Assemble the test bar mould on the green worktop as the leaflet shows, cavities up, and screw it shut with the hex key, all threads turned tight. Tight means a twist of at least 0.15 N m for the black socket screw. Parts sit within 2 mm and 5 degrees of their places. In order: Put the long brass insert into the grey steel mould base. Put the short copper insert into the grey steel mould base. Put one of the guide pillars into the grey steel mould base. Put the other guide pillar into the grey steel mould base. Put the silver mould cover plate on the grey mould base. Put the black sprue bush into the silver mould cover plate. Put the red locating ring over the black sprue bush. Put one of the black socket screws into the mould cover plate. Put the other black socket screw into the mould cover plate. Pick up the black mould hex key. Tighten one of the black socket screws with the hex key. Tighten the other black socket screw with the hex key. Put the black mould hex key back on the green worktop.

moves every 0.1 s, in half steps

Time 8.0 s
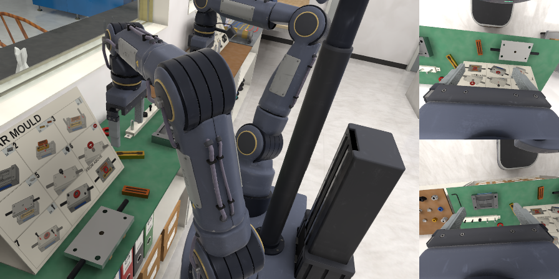C534 R512609498500600500473500404110e578549456 L471617413500600500474500404110e509549346

R501498497 L501498497
B500497500
B500490500
L503500501 B501480500
B501470500
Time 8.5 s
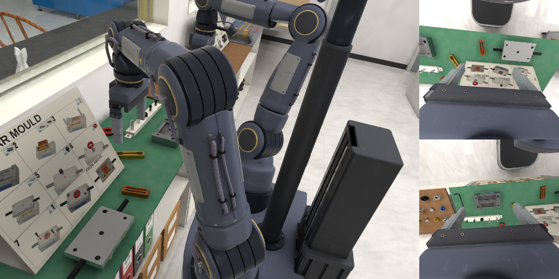C534 R513608501500600500473500404110e579549460 L472617417500600500474500404110e510549350

B501461500
B501453500
B501446500
B501439499
B501437499
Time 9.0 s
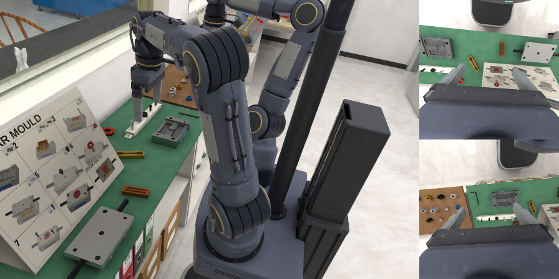C534 R520608531500600500473500404110e585549486 L480617447500600500473500404110e517549376

R504498498 B502432500
B502432500
B501434499
B501434500
L504498500 B502440500
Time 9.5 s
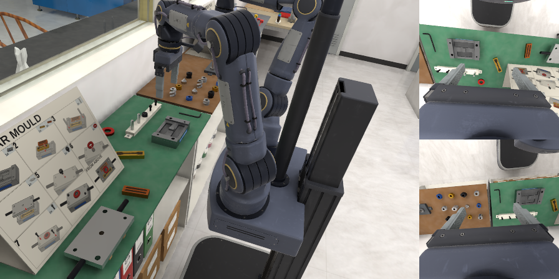C534 R530609567500600500473500404110e595549521 L489617483500600500473500404110e526549411

B502444500
B501451499
B501457500
B501467500
B500476500
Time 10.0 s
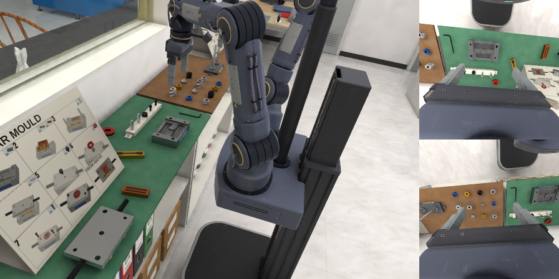C534 R535609590500600500473500404110e601549546 L494617505500600500473500404110e532549436

B500487500
hold
hold
hold
hold
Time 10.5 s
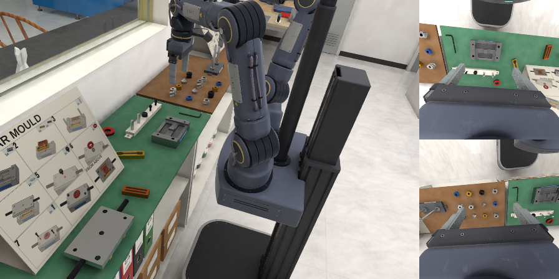C534 R536608591500600500473500404110e602549549 L495617507500600500473500404110e533549439

R488510479500498500460 L499514478500498500460
R471522452500494500460 L494530448500496500460
R453536423500492500460 L489548417500494500460
R440544408500490500500 L486562400500492500460
R436550401501488502460 L486568391500492500460
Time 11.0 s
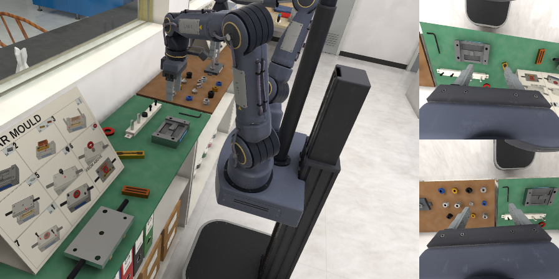C534 R524617574501600500480500402081e600550553 L492629489500600500478500402065e535549429

R434552397499488503460 L485570390500492500500
R433552395498488501471 L487570389500492500500
R430552395498488501500 L486570387500490500500
R432552398499488503500 L485570390501490502500
R432552398499488503500 L486570391499492503500
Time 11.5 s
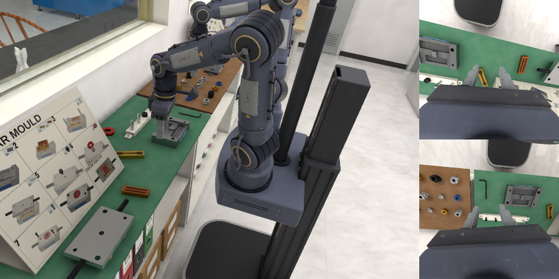C534 R506632546500600500491500400045e582553566 L488649458500600501486501401046e539550417

R430554395500488500500 L485570390498492501500
R431554396500488500500 L486564396500492500500
R432552398499488503500 L490550419500494500500
R432552398499488503500e377544479 L494534444498496501500
R431552399498488501500 L498516471
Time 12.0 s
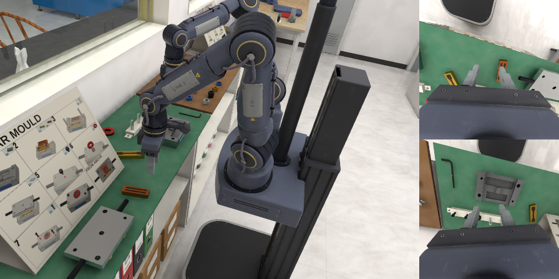C534 R487647518501600500503500400045e547563567 L484664436500600500492500400046e537551415

R432552401498490501500 L501504493
R433552400499490503500
R432554398499488503500 L503498501
R430554397499488503500e412566419 L503498501500498500500
R430552402501488502500e423570414
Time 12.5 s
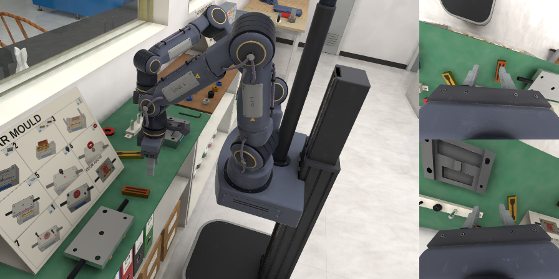C534 R469662489501600500513500401045e520578548 L484664436500600500493500400046e537551414

R431552403499488503500e434574409
R436550409499490503500e449572407
R449538428499492503500e465562421
R463526450499492503500e477548442
R481512478
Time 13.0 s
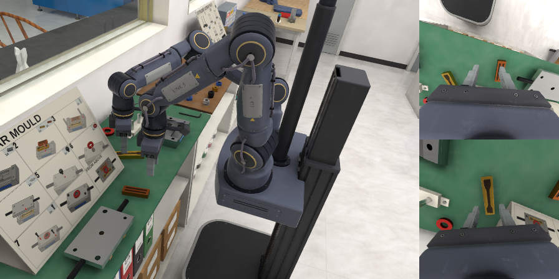C534 R455673469501600500521500402045e507595526 L484664436500600500493500400046e537551414

hold
hold
R499498503
hold
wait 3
R504496503
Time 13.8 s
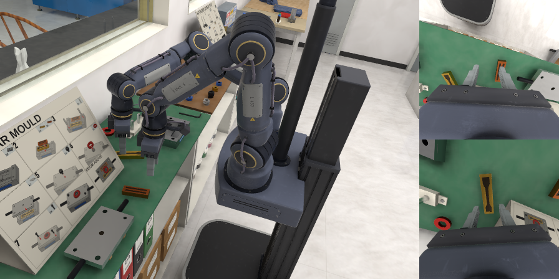C534 R455673469500600500521500402045e507596525 L484664436500600500493500400046e537551415

L504496503
R504496503
hold
hold
hold
R502514504
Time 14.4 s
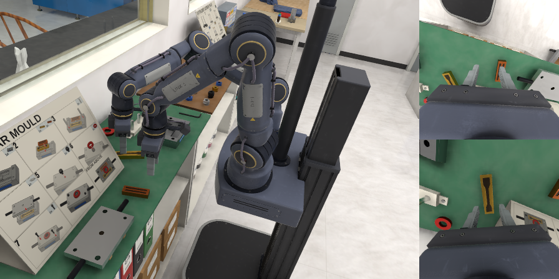C534 R455673470500600500521500402045e507595525 L485663436500600500493500400046e537551414

R502530504
R502536504
R504530503500500500460
R503516501500502500460
R503504501500500500460
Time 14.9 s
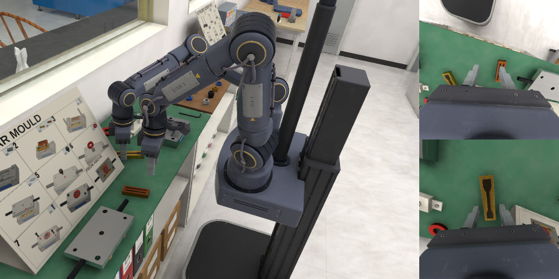C534 R455680470500600500521500402045e506599525 L485663436500600500493500400046e537551414

R503498501500500500500
R503498501500500500467
hold
R503494501500498500500 L500500500
R507476505500484500500 L486508492
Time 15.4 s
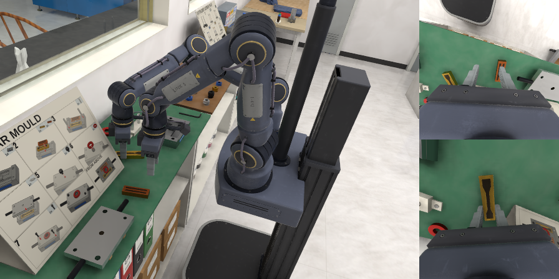C534 R455680470500600500521500402025e506599525 L484664436500600500493500400046e537551414

R517452514500468500500 L470518482
R544440538500450500500 L450530471
R574444560500438500500e530442588 L437536464
R594458579500436500500 L443532467
R601478584502440499500 L462522477
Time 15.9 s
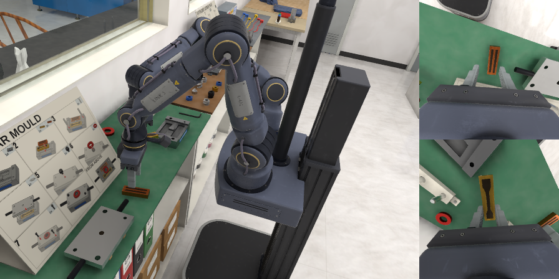C534 R469668482499600500563500422025e513585543 L471672428501600500493500400046e523555419

R604488584501446497500 L483510489
R604492584501448497500
R599496580501448497500e558474584
R586502569502448499500
R552506544502460499500
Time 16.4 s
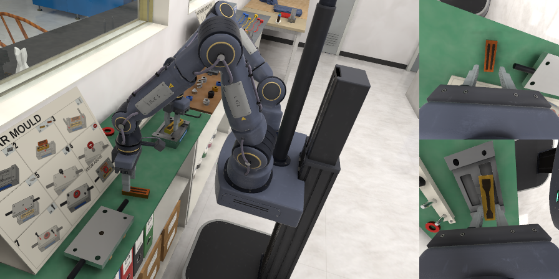C534 R494667503499600500593501463025e529576565 L469673427500600500493500400046e521556419

R523510517499474498500
R506514503
R503516501
hold
R502500499
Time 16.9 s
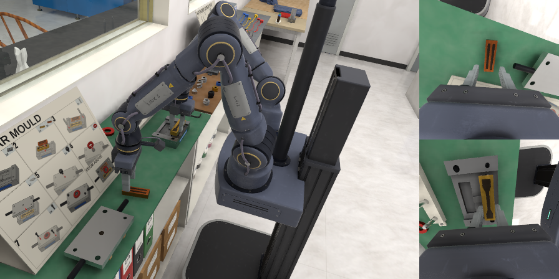C534 R497671505500600499596500473025e529577568 L468673427500600500493500400046e521556419

hold
L503498501500502500500
hold
hold
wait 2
R503498501503498501500
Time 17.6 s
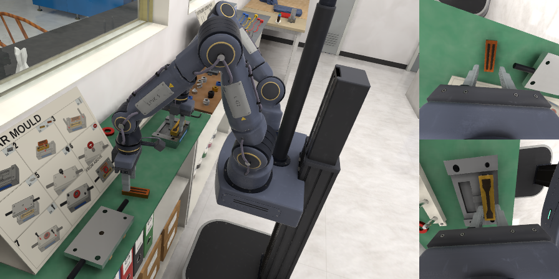C534 R497671505500600500596500473025e529577568 L469673427500600500492500400046e521556419

hold
R502498499500500500500
hold
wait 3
R504498503
R504502503
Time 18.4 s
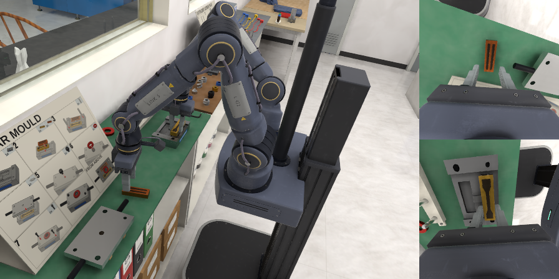C534 R497671505500600500597500474025e529577567 L469673427500600500492500400046e521556419

R503506501
R503508501
R501506502
R501506502
R502508499
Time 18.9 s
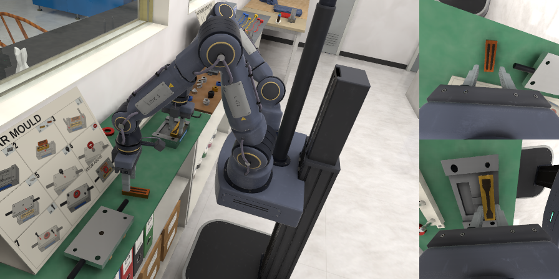C534 R497674505500600500597500474025e527578567 L469673427500600500492500400046e521556419

R502508499
R503508501
R503504501
hold
R503500501
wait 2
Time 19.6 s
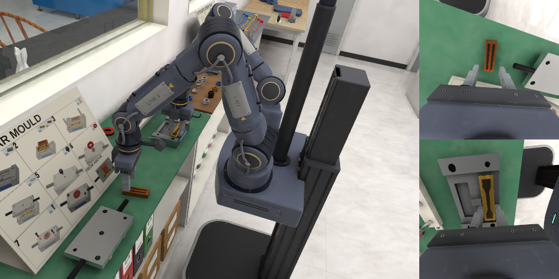C534 R497676505500600500597500474025e527579567 L469673427500600500492500400046e521556419

L502512499
L502528499
L503532501
R503502501500500500510 L501528502500500500460
L501516502500500500460
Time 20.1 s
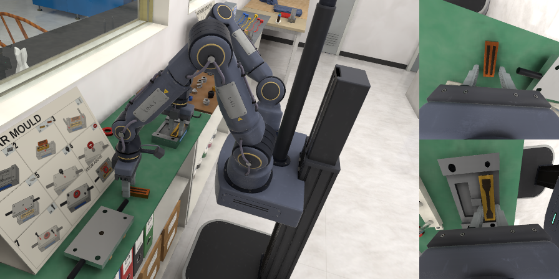C534 R497676505500600500597500474025e527579567 L468679427500600500492500400046e516558420

L503504501500500500460
L503498501499500503460
hold
L502498499500500500500
R503498501 L503496501500502500500
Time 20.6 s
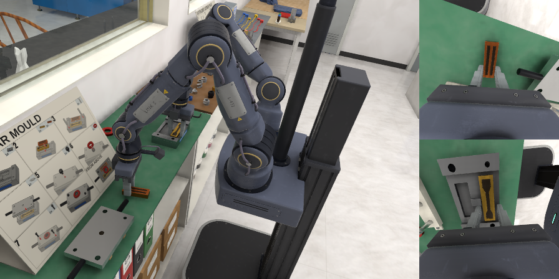C534 R497676505500600500597500474035e527579567 L469680427500600500492500400026e515558420

R503486501500504500500 L503482505500514500500
R498470505500514500500 L506464519500530500500
R488468527500538500500 L513458557500546500500
R474476553500562500494e530484522 L522460593500558500500
R461482579500566500500e532492533 L526472614500558500500
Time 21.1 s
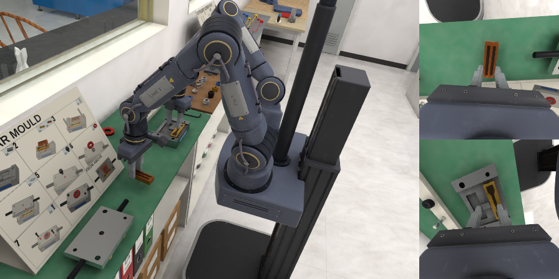C534 R494670511500600500586500449035e532575569 L471673439500600500460500409026e521556421

R450484596501562502500 L527482620500556500500
R447484602501566502500 L526488622500558500500
R447486602500576500500 L527488624500560500500
R449486601500580500500 L529488623500562500500
R448486604501582502500 L529488623502562499500
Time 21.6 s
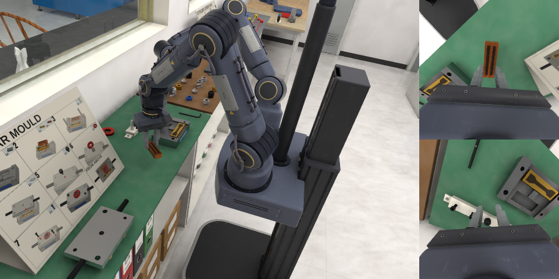C534 R478666541500600500527500404029e539574576 L478669475500600500414499449026e517556432

R449486601501580502500e502510515 L529490623502562499500
R453486592500574500500e494516515 L527490624500562500500
R465490569500556500500 L525490621500554500500
R475494546501538502500 L527490620502550499500
R489496522503520501500 L526494609502552499500
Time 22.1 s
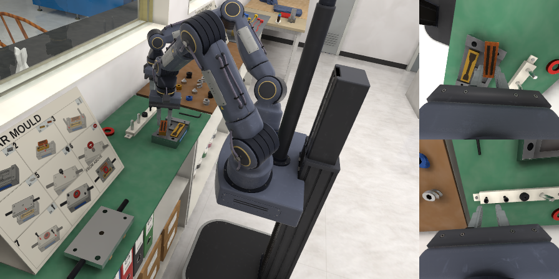C534 R467664560500600500474500404029e538576579 L485667509500600500400500501026e511561449

L522500590501552502500
R502498499 L513506552501538502500
L506510519500522500500
R501498497 L501512502
L501514497
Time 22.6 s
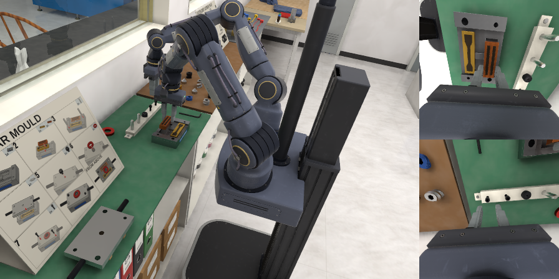C534 R467664561500600500473501404029e538576578 L487670519500600500403500526026e508566458

L500508496
hold
L501498497500500500500
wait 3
R501498497 L503496496
L502496495
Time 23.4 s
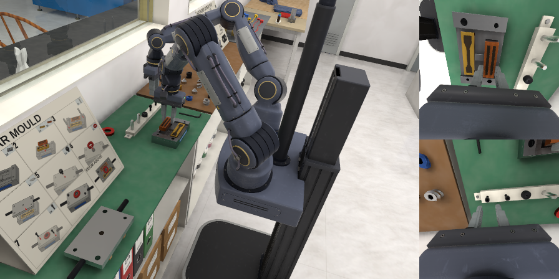C534 R467664561500600500473501404029e538576578 L487671519500600500403500526026e507566458

hold
L501498497
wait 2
L501498497
L501500497
L501502497
L502506499
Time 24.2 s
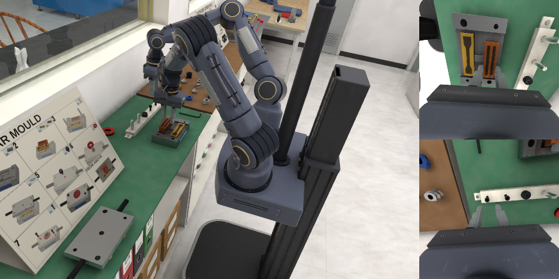C534 R467664561500600501473501404029e538576578 L487672519500600500403500526026e507566458

L502508499
L502508499
L501508497
L501508497
L501506497
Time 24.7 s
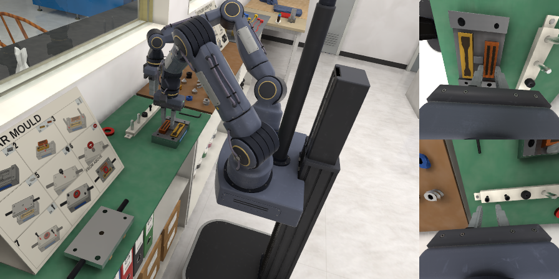C534 R467664561500600501473501404029e538576578 L487675519500600500403500526026e506567460

L501506497
L501506497
hold
R501498497
hold
hold
L501498497
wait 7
L501498497500500500510
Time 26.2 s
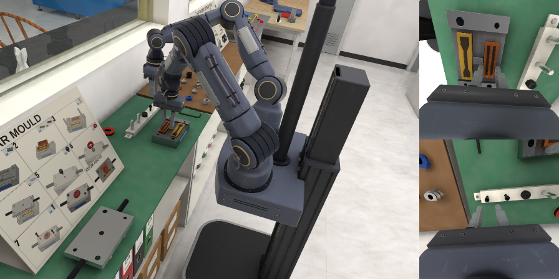C534 R467664560500600500473501404029e538576578 L487676519500600500403500526026e506568460

hold
hold
hold
R501498493 L502496499
R495500471 L502482495
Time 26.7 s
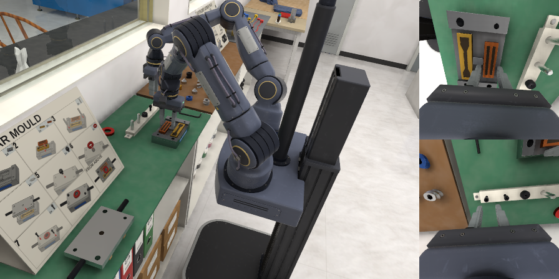C534 R467664560500600501473501404029e538576578 L487675518500600500403500526036e506568460

R489500442 L498468480
R482500409 L491470443
R475500384498500501500 L486480407501500502540
R473500373 L479488388501500502540
R476500383e449518446 L478490386500502500540
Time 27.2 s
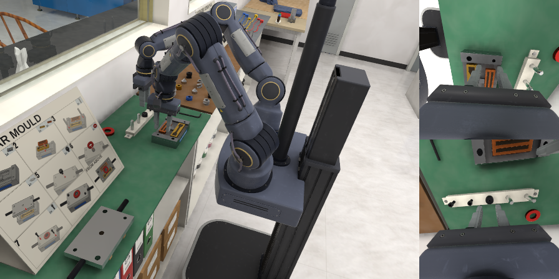C534 R461664532500600500473500404029e528578567 L483669498499600501403499526040e509561445

R482500409e460518456 L479492388499502498540
R488500441 L480492390499500498540
R495500471 L482492393500500500540
L484494401498500501535
L488494424
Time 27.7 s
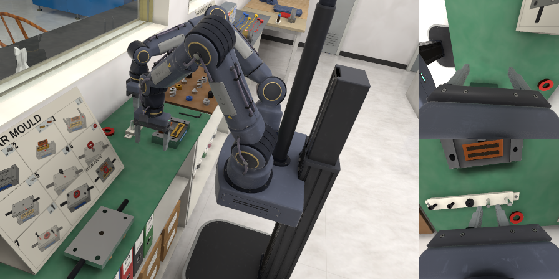C534 R458664521500600500473500404029e522580560 L478668469500600500404500526097e516557425

L492496452
L496498477
L501498493500500500500
hold
hold
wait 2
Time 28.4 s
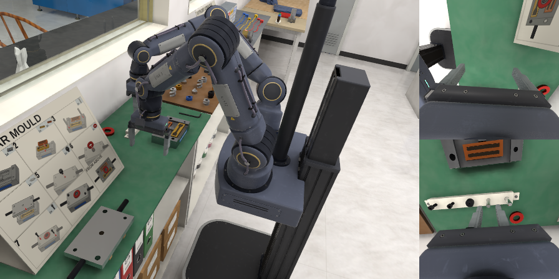C534 R458664521500600500473500404029e522580560 L477667465500600500404500526110e518557421

L502500504
R501498502
hold
R503500501
hold
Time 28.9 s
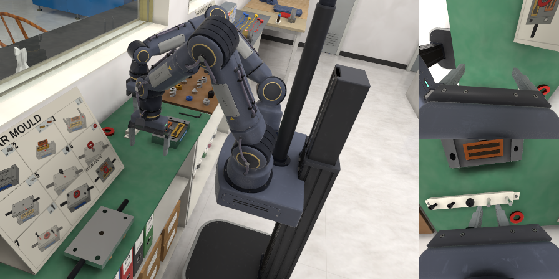C534 R458664521500600500473500404029e522580560 L477667465500600500404500526110e517557422

hold
R503508501
R503522501
R503532501
R501534502500500500470
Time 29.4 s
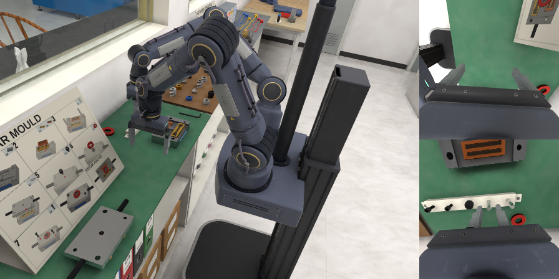C534 R458668521500600500473500404029e521582560 L477667465500600500404500526110e517557422

R501522502
hold
R503500501
hold
hold
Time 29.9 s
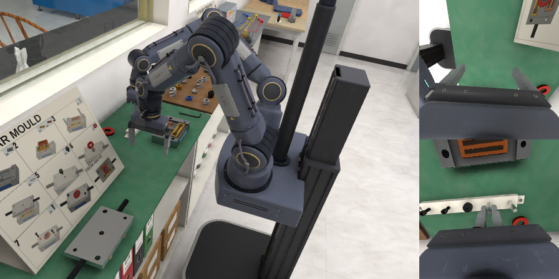C534 R458672521500600500473500404011e520583560 L477667465500600500404500526110e517557422

hold
R503486501 L499498487
R503466501 L495498466
R523452505 L490500437
R558452514 L485500410
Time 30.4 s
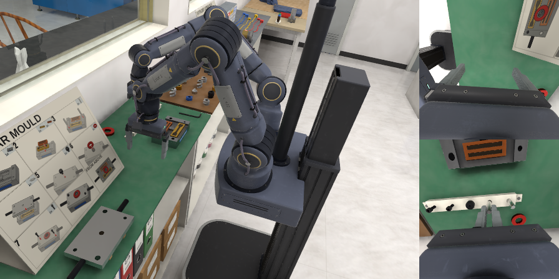C534 R460666522500600500473500404010e523579561 L475668458500600500404500526110e519557418

R587460521e566450537 L482500393
R606470526e579450539 L480500385
R604482527 L478500386
R590490523 L478500386
R564500517 L477500385
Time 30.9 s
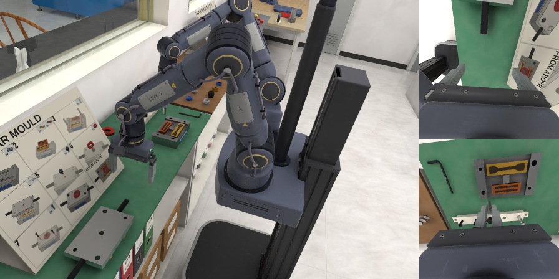C534 R485659529499600500473500404010e543566569 L470668427500600501404500527110e525557409

R534510508 L479502384
R514516504 L479502384
R504516500 L480500385
R503512501 L480500385
L482500393
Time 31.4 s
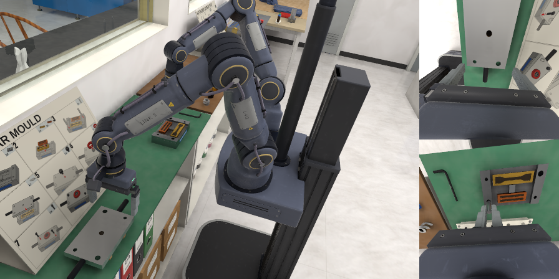C534 R489663530500600500473500404010e545565569 L464668395500600501404500526110e524560402

L485500410
L489500435
L494498464
L499498487
hold
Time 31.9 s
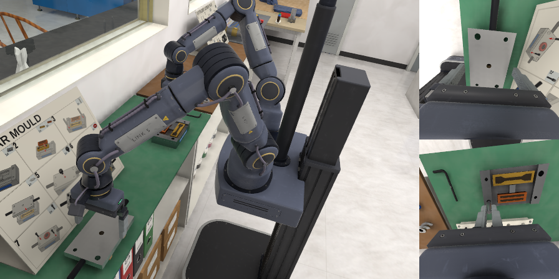C534 R489663530500600500473500404010e545565569 L461669380500600501404500527110e522563398

hold
hold
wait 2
R503502501
R504504503
R504506503
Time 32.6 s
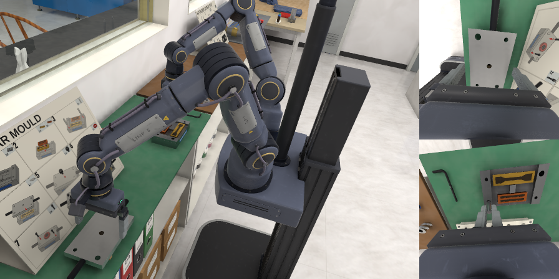C534 R489664530500600500473500404010e545566570 L461669380500600500404500526110e522563398

R503508501
R503510501
R503508501 L501498502
R503508501
R503508501
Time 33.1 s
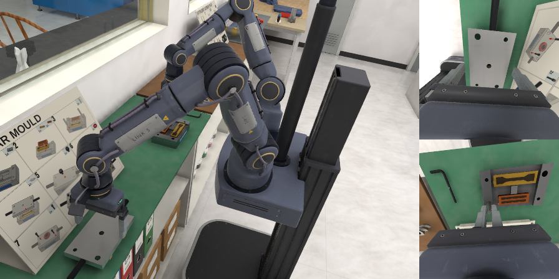C534 R489666530500600500473500404010e543566570 L461669380500600500404500526110e522563398

R501508502
R501510502
R503510501
R503508501
R503508501
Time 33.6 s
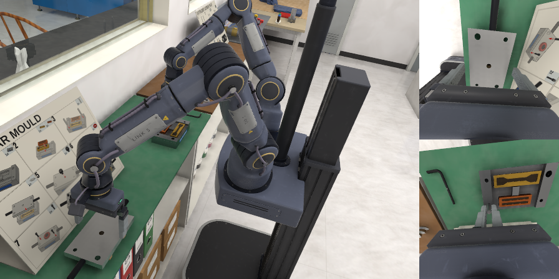C534 R489669530500600500473500404010e542567570 L461669380500600500404500526110e522563398

R503508501
R501508502
R501508502
hold
R503502501
